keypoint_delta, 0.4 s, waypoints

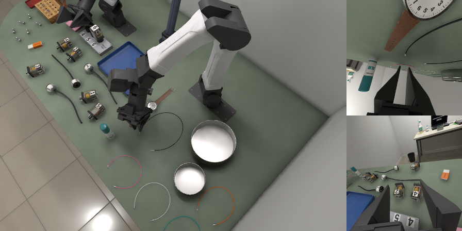R -482 678 752, -43 26 -87, -88 9 46, 75. L -160 750 306, -24 72 -65, 92 -4 -39, 19. Camera 1593, -4 90 42, 100 5 0

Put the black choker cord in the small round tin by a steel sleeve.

L504522503495503504495500504
